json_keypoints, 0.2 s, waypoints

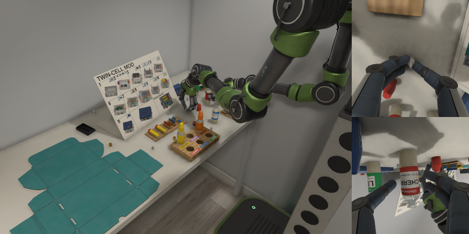R 553 -119 878, 58 69 -42, -76 64 0, 50, tips 0 -34 145, 12 33 146, -12 33 147. L 580 29 842, 0 0 -100, 100 0 0, 7, tips 0 12 146, 12 -9 147, -12 -16 146. Base. Camera -121 891 1545, 55 -61 -57, -73 -69 3
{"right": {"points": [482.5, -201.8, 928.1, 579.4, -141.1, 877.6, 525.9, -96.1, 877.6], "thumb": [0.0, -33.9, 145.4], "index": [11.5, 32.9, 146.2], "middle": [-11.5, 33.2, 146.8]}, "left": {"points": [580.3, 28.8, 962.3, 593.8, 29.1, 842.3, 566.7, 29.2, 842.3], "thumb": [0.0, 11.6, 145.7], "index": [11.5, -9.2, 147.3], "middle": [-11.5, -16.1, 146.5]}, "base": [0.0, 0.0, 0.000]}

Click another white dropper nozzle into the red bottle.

{"right": {"points": [482.1, -201.2, 928.5, 579.0, -140.9, 877.7, 526.4, -96.0, 877.7], "thumb": [0.0, -33.4, 144.9], "index": [11.5, 33.0, 146.1], "middle": [-11.5, 33.6, 146.7]}, "left": {"points": [580.0, 28.7, 962.5, 589.9, 29.0, 842.5, 569.9, 29.1, 842.5], "thumb": [0.0, 3.0, 142.0], "index": [11.5, 1.3, 142.5], "middle": [-11.5, -15.8, 147.2]}, "base": [0.0, -0.5, 0.000]}
